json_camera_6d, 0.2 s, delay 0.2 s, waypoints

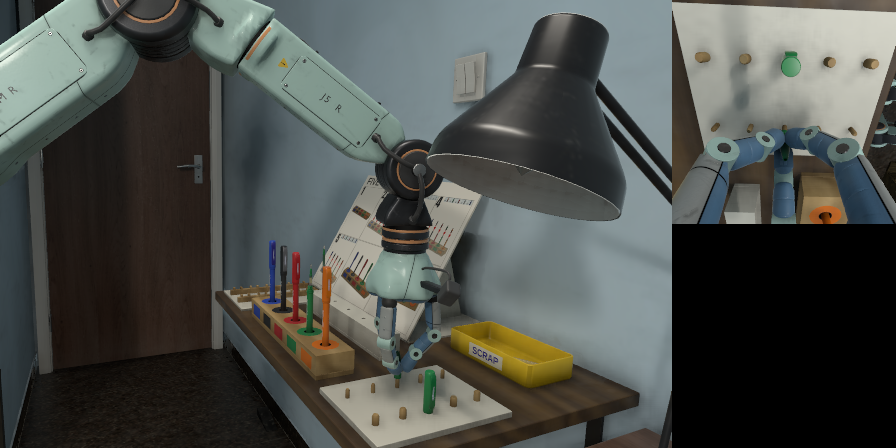R 83 180 666, -3 99 14, -100 -3 3, 3, tips 0 -8 146, 8 5 146, -10 5 147. Base. Camera 309, 2 -99 -13
{"arm": {"position": [0.083, 0.180, 0.666], "rotation": [-0.037, 0.135, -0.990, -0.999, -0.033, 0.033], "gripper": 0.003, "thumb": [0.000, -0.008, 0.146], "index": [0.008, 0.005, 0.146], "middle": [-0.010, 0.005, 0.147]}, "base": [0.000, 0.000, 0.000]}

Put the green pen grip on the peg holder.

{"arm": {"position": [0.083, 0.190, 0.667], "rotation": [-0.023, 0.139, -0.990, -0.999, -0.028, 0.019], "gripper": 0.000, "thumb": [-0.001, 0.001, 0.142], "index": [-0.005, 0.001, 0.139], "middle": [0.005, -0.003, 0.137]}, "base": [0.000, 0.000, 0.000]}
